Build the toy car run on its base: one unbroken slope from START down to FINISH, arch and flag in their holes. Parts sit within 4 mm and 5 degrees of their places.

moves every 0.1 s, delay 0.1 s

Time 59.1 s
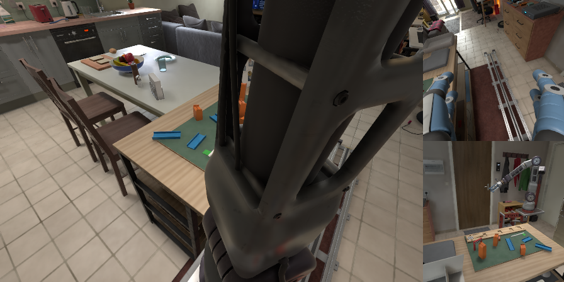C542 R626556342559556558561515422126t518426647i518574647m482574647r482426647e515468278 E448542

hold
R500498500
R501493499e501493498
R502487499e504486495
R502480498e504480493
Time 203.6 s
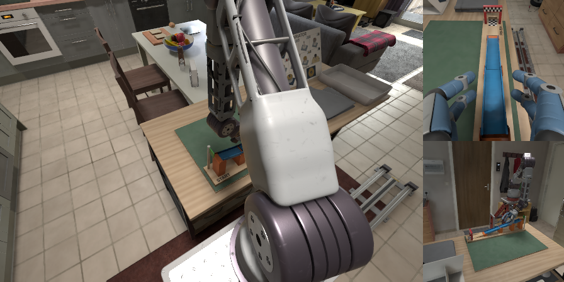C549 R547651386562569537553498415057t518465647i518538647m482537646r482463647e509513357 E469549

R502509501t500505500i500495500m500495500r500505500
R502507501t500504500i500495500m500495500r500505500
R501506500t500502499i500496499r500504499
Rt500508498i500487497m500487497r500513497
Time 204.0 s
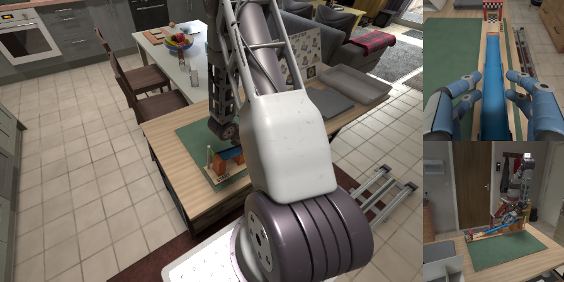C549 R547655386562569538553498415039t518473647i518529647m482528646r482471647e509517359 E469549

R500501500t500513495i500479493m500479493r500522493
Rt500512496m500478493r500523493
Rt500494502i500508502m500498500r500502500
Ri500515505
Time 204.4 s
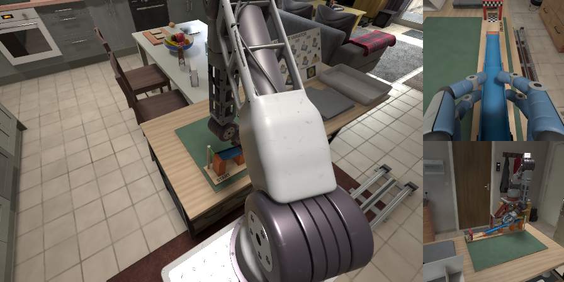C549 R548656386562569538553498415009t518486642i518510642m482527646r482473646e509518360 E469549

Rm500497501r500503501
Rr500504500
R501498500r500505500
R501496501m500495499r500505499
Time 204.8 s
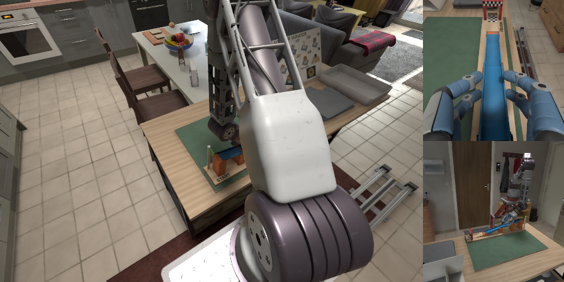C549 R547656386562569538553498415033t518475646i518524646m482528647r482472647e509518360 E469549

R501495501m500494499r500506499
R501495500
R500496498500501503500m500493498r500507498
R498498497500501505500
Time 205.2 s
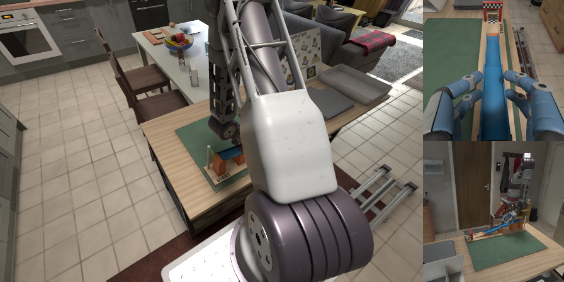C549 R548654387562569538553498415034t518475646i518525646m482528648r482472648e510516359 E469549

R498500498m500493498r500508498
R498503499m500492498r500508498
R499504500
R499504500r500509497
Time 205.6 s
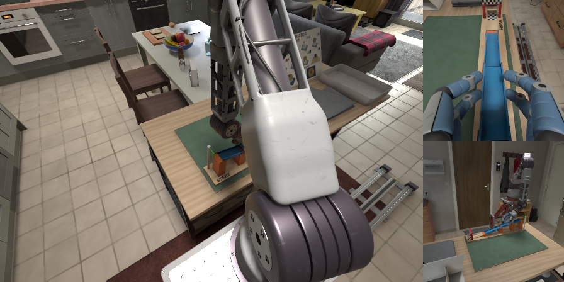C549 R547654386559571537552501415034t518475646i518525646m482528647r482472647e511515358 E469549

R499504499m500491497
R499504499r500510497
R500504500m500490497
R500503500
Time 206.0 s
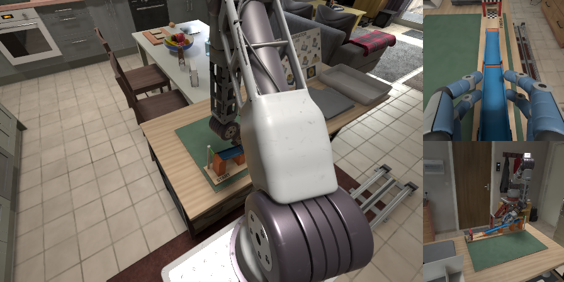C549 R547656386559571537552500415034t518475646i518525646m482527647r482473647e510516359 E469549

Rr500511497
Rm500489498r500511498
Rr500512498
hold
Rt500497500i500503500m500491498r500510498
Rt500494500i500506500m500495498r500506498
Rt500491500i500509500m500500498r500501498
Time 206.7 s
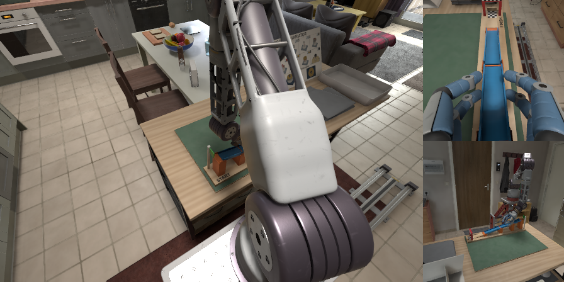C549 R547656386559571537553500415037t518474646i518526646m482527647r482473647e510517359 E469549

Rt500489500i500511500m500505499r500496498
Rm500506500r500494499
Rm500507500r500493499
Rm500507501r500493501
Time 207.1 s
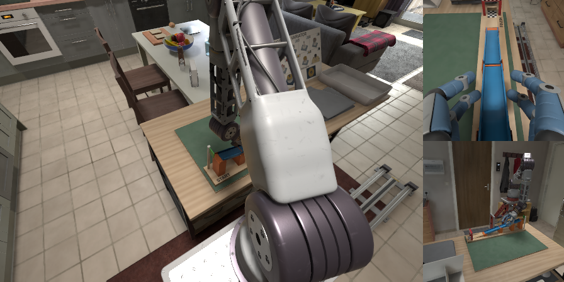C549 R547656385559571537552500415059t518462646i518537647m482533646r482467645e510517359 E469549

Rr500495501
hold
hold
R499490500m500501500r500499500
R499479499
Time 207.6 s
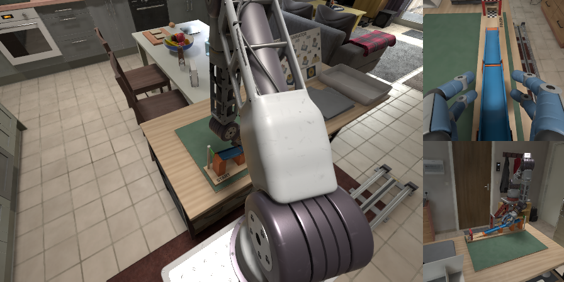C549 R547656386559571537552500415060t518462646i518538646m482538646r482463646e510517359 E469549

R498469499
R498467499
R499470499
R500478499
